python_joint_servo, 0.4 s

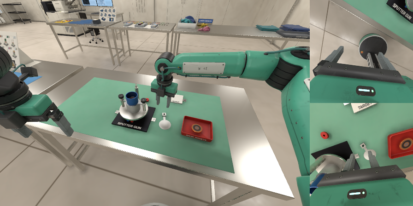R joints 103 24 -102 96 -79 83 96, 580 -57 92, -1 0 -100, -43 -90 0, 42. L joints 106 72 -76 138 116 -105 70, 347 299 207, 0 0 -100, 0 -100 0, 110. Torso joints 549. Camera 138 -2 504, 74 -2 -68, -3 -100 0
right.servo_j([1.795, 0.424, -1.773, 1.681, -1.377, 1.444, 1.668])
right.gripper.move(0.042)
left.servo_j([1.854, 1.261, -1.329, 2.407, 2.019, -1.837, 1.219])
left.gripper.move(0.110)
torso.move(0.549)

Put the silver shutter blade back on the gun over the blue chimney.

right.servo_j([1.713, 0.445, -1.790, 1.695, -1.460, 1.397, 1.264])
